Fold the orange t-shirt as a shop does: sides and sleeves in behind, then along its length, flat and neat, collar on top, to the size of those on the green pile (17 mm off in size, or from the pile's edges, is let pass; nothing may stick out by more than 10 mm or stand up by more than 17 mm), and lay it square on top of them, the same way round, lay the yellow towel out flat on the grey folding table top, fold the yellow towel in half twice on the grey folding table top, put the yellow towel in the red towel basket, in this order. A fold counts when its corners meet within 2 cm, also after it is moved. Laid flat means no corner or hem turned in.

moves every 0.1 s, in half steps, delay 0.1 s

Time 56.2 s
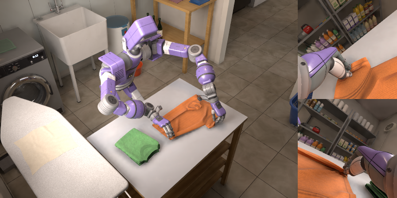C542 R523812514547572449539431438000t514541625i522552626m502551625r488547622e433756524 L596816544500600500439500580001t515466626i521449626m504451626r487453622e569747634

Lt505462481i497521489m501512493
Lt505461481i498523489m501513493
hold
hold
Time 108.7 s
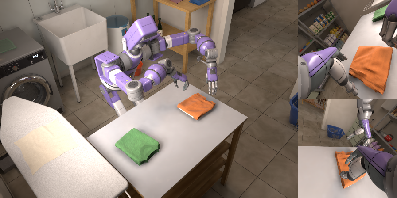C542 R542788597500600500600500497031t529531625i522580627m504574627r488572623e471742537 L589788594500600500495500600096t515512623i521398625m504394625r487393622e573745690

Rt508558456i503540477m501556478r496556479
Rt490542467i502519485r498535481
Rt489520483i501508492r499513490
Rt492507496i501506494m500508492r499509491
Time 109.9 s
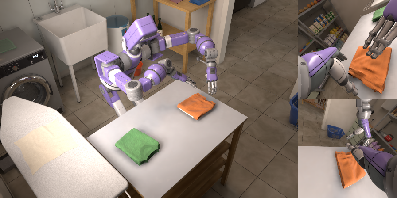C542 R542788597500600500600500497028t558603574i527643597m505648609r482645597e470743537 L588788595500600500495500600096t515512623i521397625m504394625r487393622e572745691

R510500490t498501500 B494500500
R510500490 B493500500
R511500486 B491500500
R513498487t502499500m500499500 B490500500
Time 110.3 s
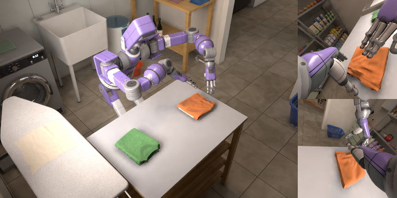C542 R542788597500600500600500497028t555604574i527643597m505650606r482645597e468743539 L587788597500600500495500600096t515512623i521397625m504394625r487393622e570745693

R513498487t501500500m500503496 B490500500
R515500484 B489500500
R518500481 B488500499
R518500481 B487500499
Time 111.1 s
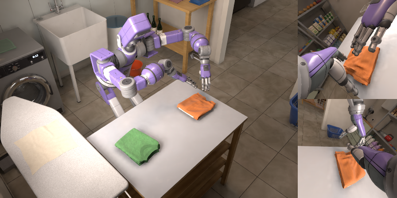C542 R542788597500600501600500497028t556604574i527643597m505650606r482645597e461745547 L579788604500600500495500600096t515512623i521397625m504394625r487393622e563745700

R522500476e502496501 B484500500
R522500476 B484500500
R521500478 B484500500
R525500476 B484499500
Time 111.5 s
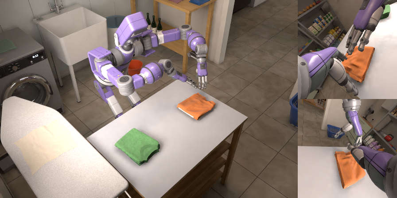C542 R542788597500600500600500497027t556604574i527643597m505650607r482645597e457744552 L575788609500600500495500600096t515512623i521397625m504394625r487393622e559745705

R525500476 B483499500
R523500475 B483500500
R522500476 B483500499
R525500476 B483500499
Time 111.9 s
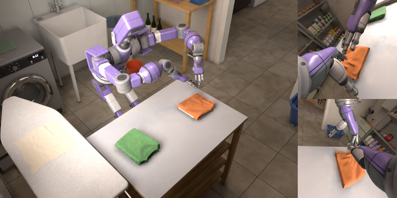C542 R542788597500600501600500497027t556604574i527643597m505650606r482645597e453745558 L569788614500600500495500600096t515512623i521396625m504394625r487393622e554745710

R525500476 B483500500
R523500478 B483500500
R523500478 B483500500
R522500476e508498506 B484500500
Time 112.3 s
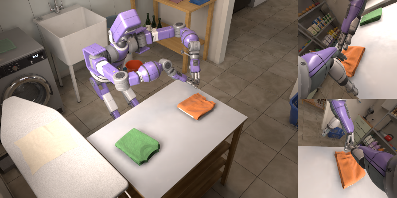C542 R542788597500600501600501497027t556604574i527643597m505650606r482645597e450746565 L564788620500600500495500600096t515512623i521396625m504394625r487393622e548745716

R523500475e509498508 B484500500
R522500476e511496509 B484500500
R521500478e511500509 B485500500
R519500480 B486500500
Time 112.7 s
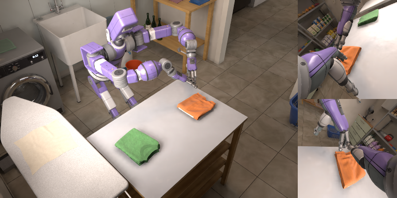C542 R542788597500600501600501497027t556604574i527643597m505650606r482645597e447746572 L559788625500600500495500600096t515512623i521396625m504394625r487393622e543745721

R521502481 B486500499
R521500481 B486500499
R518500481 B487500500
R515500484 B488500500
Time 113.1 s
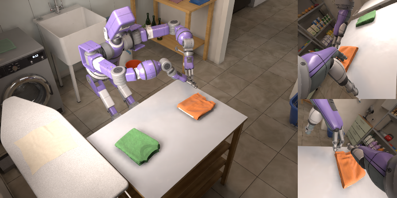C542 R542788597499600500600501497027t556604574i527643597m505650606r482645597e445747579 L555788629500600500495500600096t515512623i521396625m504394625r487393622e539744725

R515500484 B489500500
R515500484 B490500500
R514500486 B490500500
R511500486 B491500500
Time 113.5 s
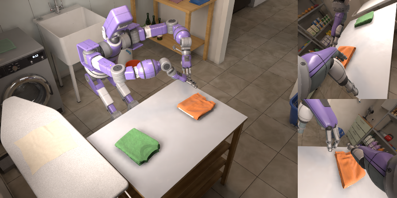C542 R542788597500600501600500497027t556604574i527643597m505650606r482645597e445747585 L552788633500600500495500600096t515512623i521396625m504394625r487393622e536744729

R510500490 B492500500
R510500490 B493500500
R508500491 B494500500
R506500492 B495500500
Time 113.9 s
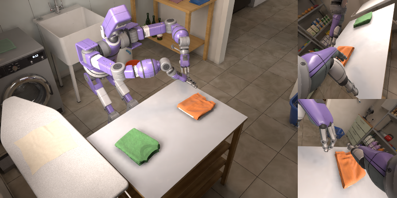C542 R542788597500600501600500497027t556604574i527643597m505650606r482645597e444748590 L549788636500600500495500600096t515512623i521396625m504394625r487393622e533744731

R507500495 B496500500
R505500497
B499500500
hold
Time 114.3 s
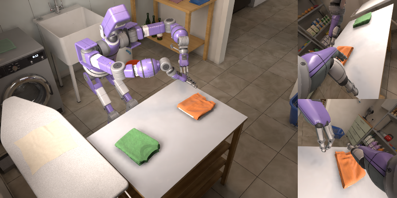C542 R542788597500600500600500497027t556604574i527643597m505650606r482645597e444748592 L548788637500600500495500600096t515512623i521396625m504394625r487393622e532744733

hold
hold
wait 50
R508516494498508493500
R514532489495518483500
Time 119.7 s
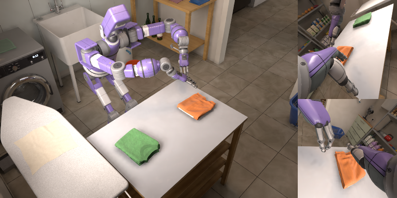C542 R542788597500600500600500497027t556604574i527643597m505650606r482645597e444748592 L548788637500600500495500600096t515512623i521396625m504394625r487393622e532744733

R519540487494520479500
R519540487495520481500
R517540488495520481500
R517540488495520481500
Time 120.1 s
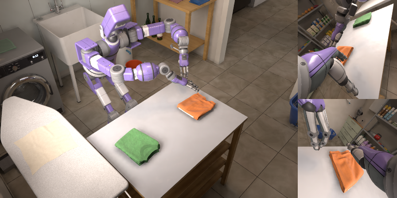C542 R546795594513599496598487483027t556604574i527643597m505650606r482645597e442753590 L548788637500600500495500600096t515512623i521396625m504394625r487393622e532744733

R519540487494520479500
R517540488494520479500
R519540490494520482500
R519538490494520482500e509534518
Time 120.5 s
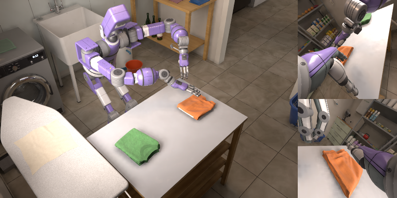C542 R551804591526596489591471469027t556604574i527643597m505650606r482645597e441760590 L548788637500600500495500600096t515512623i521396625m504394625r487393622e532744733

R519540487494520479500e508540519
R517538488494520479500e509542523
R515536491496514486500
R511532496496508492500
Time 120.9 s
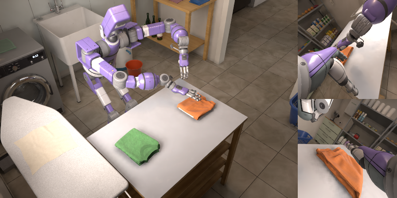C542 R555812588537591480580458457027t556604574i527643597m505650606r482645597e443769595 L548788637500600500495500600096t515512623i521396625m504394625r487393622e532745733

R510530498497504495500
R508530496495504496500
R510530498497504495500
R510530498497506495500
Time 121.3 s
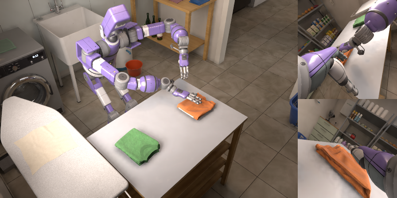C542 R557819587541588476576453455027t556604574i527643597m505650606r482645597e445774600 L548788637500600500495500600096t515512623i521396625m504394625r487393622e532744733

R508530499497506495500
R507530498497504495500
R504522498
R503518500
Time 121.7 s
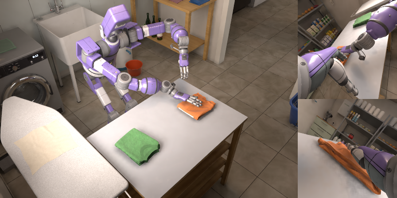C542 R559825587543586473573449454027t556604574i527643597m505650606r482645597e448778605 L548788637500600500495500600096t515512623i521396625m504394625r487393622e532744733

R500512500
R498512499
R500512500
R500512500
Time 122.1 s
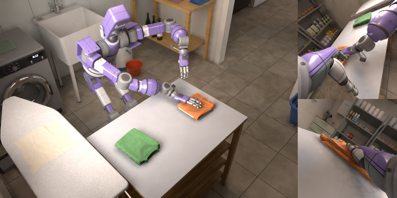C542 R560829587544586472572448454027t556604574i527643597m505650606r482645597e448780607 L548788637500600500495500600096t515512623i521396625m504394625r487393622e532744733

R500508500
hold
hold
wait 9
R499502502500500503500
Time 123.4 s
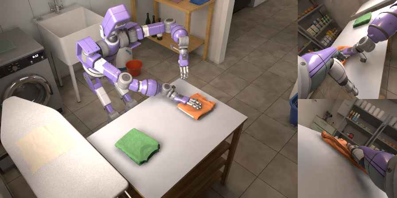C542 R560830587544586472572448454028t556604574i527643597m505650606r482645597e448781608 L548788637500600500495500600096t515512623i521396625m504394625r487393622e532744733

R499502502503500505500
R499502502503500505500
R499502502503500505500
R497504503503500505500m500499500
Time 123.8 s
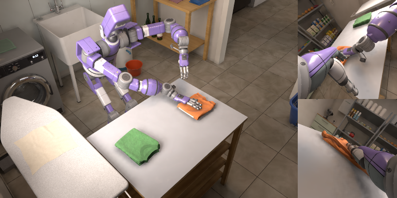C542 R559831587541588474574452453028t556604574i527644597m505650606r482645597e449780608 L548788637500600500495500600096t515512623i521396625m504394625r487393622e532744733

R499502502503500505500m500504495
R497502500m500505493
Rm500505492
R500502500m500501496
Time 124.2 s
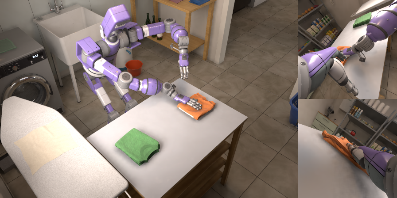C542 R559831587538589475575455452028t556604574i527644597m505652604r482645597e449780608 L548788637500600500495500600096t515512623i521396625m504394625r487393622e532744733

Rm499502496
Rm500501497
Rm500501499
Rt500499501m500499502
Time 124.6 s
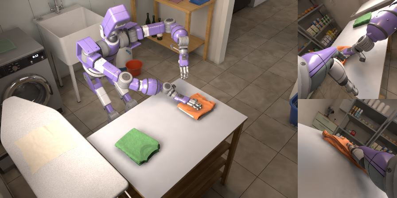C542 R559831588538589475575455452029t556604574i527644597m504654600r482645597e449780608 L548788637500600500495500600096t515512623i521396625m504394625r487393622e532744733

Rm500499502
hold
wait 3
Rt500501499i499499500
hold
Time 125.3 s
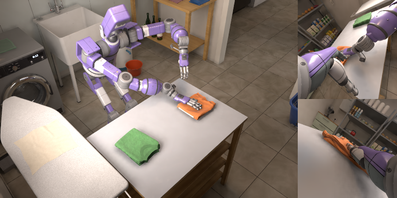C542 R559831588538589475575455452030t556603575i527644597m504653602r482645597e449780608 L548788637500600500495500600096t515512623i521396625m504394625r487393622e532744733

hold
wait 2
Ri500500501
Rt500499500
Ri501500501
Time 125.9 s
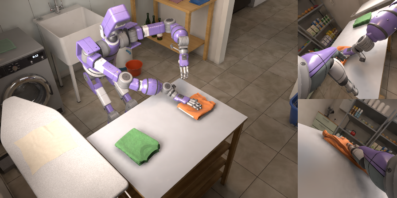C542 R559831587538589475575455452029t556604574i526643596m504653602r482645597e449780608 L548788637500600500495500600096t515512623i521396625m504394625r487393622e532744733

Rt500500501
hold
hold
hold
